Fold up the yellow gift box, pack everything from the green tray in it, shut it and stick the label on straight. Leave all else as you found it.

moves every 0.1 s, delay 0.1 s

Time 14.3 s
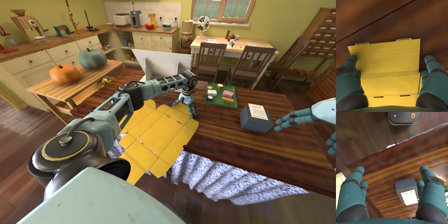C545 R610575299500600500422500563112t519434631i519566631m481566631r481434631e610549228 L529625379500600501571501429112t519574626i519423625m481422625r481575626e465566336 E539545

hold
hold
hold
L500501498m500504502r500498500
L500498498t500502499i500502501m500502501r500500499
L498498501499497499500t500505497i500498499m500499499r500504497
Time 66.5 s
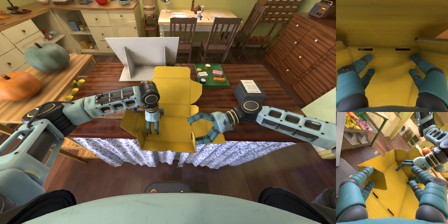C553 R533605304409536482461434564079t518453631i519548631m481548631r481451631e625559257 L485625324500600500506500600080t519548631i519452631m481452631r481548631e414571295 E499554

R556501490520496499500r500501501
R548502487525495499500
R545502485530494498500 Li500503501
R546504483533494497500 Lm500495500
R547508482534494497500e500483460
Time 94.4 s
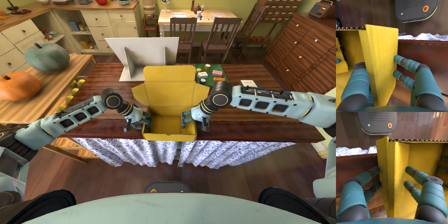C553 R529618318469595501405469505049t518468630i519534630m481534630r481469630e612553281 L475624321548588497413548505004t518510627i519489628m481490629r481509625e391576273 E499554

R499505499500500489500
R499505499500500489500t500506500i500493500m500493500r500511499
R499505499499500488500t500508499i500491499m500491499r500512498
R499505499499500488500t500509499i500489499m500490499r500513498
R500505499499500488500t500510498i500489498m500490498r500515497e483493515
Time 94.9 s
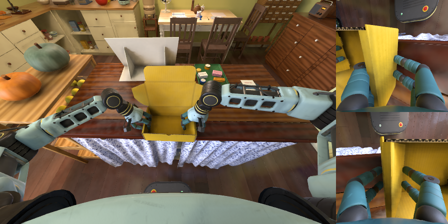C553 R529620318486599501401486506037t518474630i519528630m481528630r481474630e606551287 L475624321548588498412548505004t518510627i519489628m481490629r481509625e391576273 E499554

R500505499500500488500t500510498i500490498m500490498r500515497e483493514
R500504500500500488500t500511498i500490498m500490498r500517496
R500504500499499488500t500511497i500489497m500490497r500517495
R500503499499499494500t500511497i500489497m500490497r500517494
R501503499500499501500t500511497i500489497m500490497r500518494
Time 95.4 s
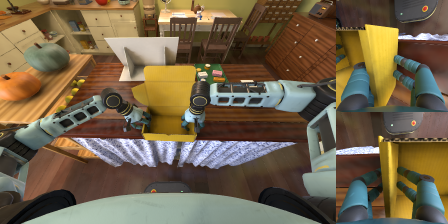C553 R531621318504600500400504506016t518484629i519516628m481516628r481484629e599549293 L475624321548588498412548505004t518510627i519489628m481490629r481509625e391576273 E499554

R501502499500500507500t500511497i500490497m500491498r500518494
R502502499500500511500t500511497i500491497m500491498r500518494
R502501499500500513500t500511497i500491497m500491498r500518493
R502501499501499514500t500510496i500489496m500490496r500518492
R501501499500499511500t500510495i500487494m500488494r500518491
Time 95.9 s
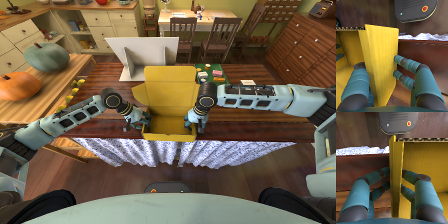C553 R533622318493600501400493506004t518491628i519511628m481511628r481491628e604550289 L475624321547588498412548505004t518510627i519489628m481490629r481509625e391576273 E499554

R500501499500500506500i500485493m500485493r500518491
Rt500510495i500483491m500483492r500519490
R499501499t500510495i500481490m500482491r500520489
Rt500511495i500480490m500481490r500521489
R499501499500499502500i500479489m500480490r500521488
R500502499500499508500t500512494i500478488m500479488r500522487
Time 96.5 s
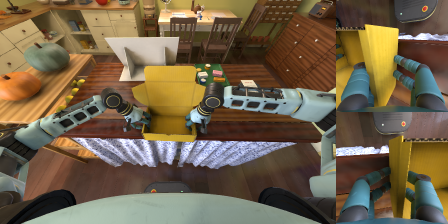C553 R533622318486599501401486506004t518492627i519512628m481512628r481492628e608551285 L475624321547588498412548505004t518510627i519489628m481490629r481509625e391576273 E499554

R500502499500499514500t500509496i500483491m500483492r500518491
R501502499500499518500t500507497i500486493m500487494r500515493
R501502499500499520500t500505499i500489495m500489496r500512495
R501502499500499520500t500503499i500490495m500491496r500510496
R500503499501499519500i500490496m500491496r500508497 Li500531479m500536474r500472482
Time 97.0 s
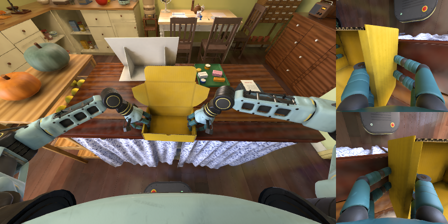C553 R533622318466594502406466505005t518492628i519513629m481513629r481492627e614554278 L475624321547588498412547505004t518510627i519489628m481490629r481509625e391576273 E499554

R500505499501499515500t500502500m500491496r500507498
R499507499500499510500t500501500i500490496m500492496r500506498
R499508499i500491496
R499509499i500492496m500493497r500507498
R499512499r500506499
